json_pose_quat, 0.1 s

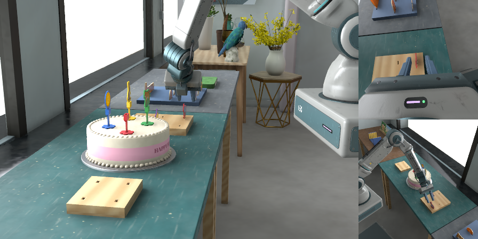R 460 -348 98, -16 -69 -71, -97 24 -1, 36. Camera 596 1168 429, -7 -96 -26, -100 7 0
{"arm": {"position": [0.460, -0.348, 0.098], "rotation": [0.299, 0.568, -0.728, 0.240], "gripper": 0.036}}

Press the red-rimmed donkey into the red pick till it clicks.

{"arm": {"rotation": [0.299, 0.568, -0.728, 0.239]}}
